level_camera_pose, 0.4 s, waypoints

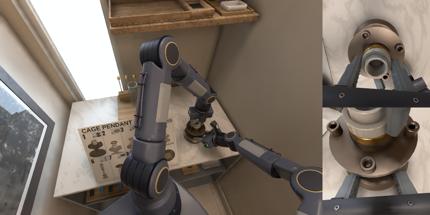R 219 774 436, -49 70 52, 73 0 68, 50. L 194 687 463, 0 100 0, 99 0 12, 47. Base. Head 54 50. Camera 1541, 0 77 64, 100 0 0
R555693359451570552573500568050 L549672366500600500599500512047 B500500500 E500500

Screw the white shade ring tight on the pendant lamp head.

R555695359452571552573500568050 L548672366500600500593500463044 E499500
